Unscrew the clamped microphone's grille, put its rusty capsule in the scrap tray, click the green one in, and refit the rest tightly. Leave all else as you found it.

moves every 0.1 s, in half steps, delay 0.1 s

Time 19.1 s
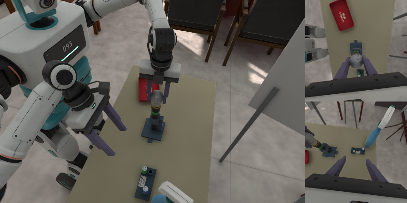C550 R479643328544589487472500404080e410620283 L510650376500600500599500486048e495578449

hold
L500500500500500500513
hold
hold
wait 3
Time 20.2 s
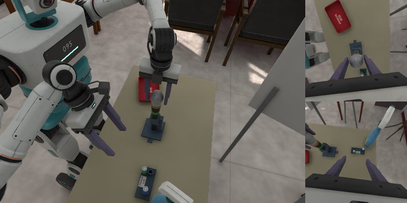C550 R479643328544589487472500404080e410620283 L510650376500600500594500466061e495578449

L500500500500610500500
L500500500500612500500
L500500500500612500500
L500502500500612500500
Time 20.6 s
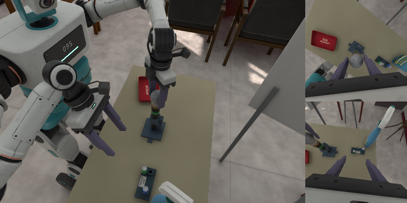C550 R479643328544589487472500404080e410620283 L510650376500600500528500404061e498584450

L500500500500612500500
L500500500500612500500
L500500500500612500500
L500500500500612500500
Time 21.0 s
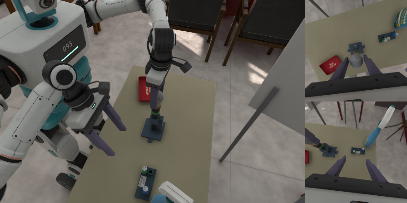C550 R479643328544589487472500404080e410620283 L510650376500600500456500410061e500587450

L500500500500610500500e503508500
L500500500500610500500
L500500500500612500500
L500500500500612500500
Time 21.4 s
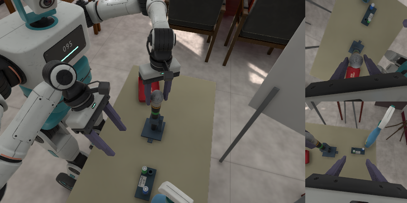C550 R479643328544589487472500404080e410620283 L510650376500600500401500484061e501590450

L500500500500612500500
L500500500500612500500
L500500500500612500500
L500502500501612501500
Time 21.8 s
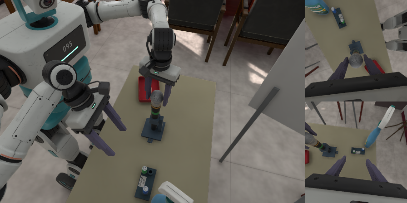C550 R479643328544589487472500404080e410620283 L510650376501600500416501554061e502593450

L500500500500612500500
L500500500500612500500
L500500500500612500500
L500500500500610500500e500502497
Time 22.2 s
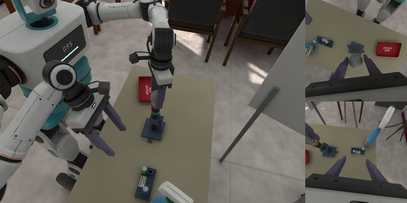C550 R479643328544589487472500404080e410620283 L510650376500600500485500599061e502596449

L500500500500610500500
L500500500500612500500
L500500500500612500500
L500500500501612499500
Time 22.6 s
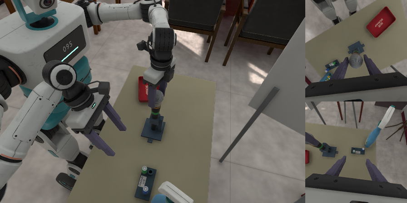C550 R479643328544589487472500404080e410620283 L510650376500600500564501577061e503597449

L500500500501608499460
L500500500500574500460
L500500500500530500460
L500500500500506500460
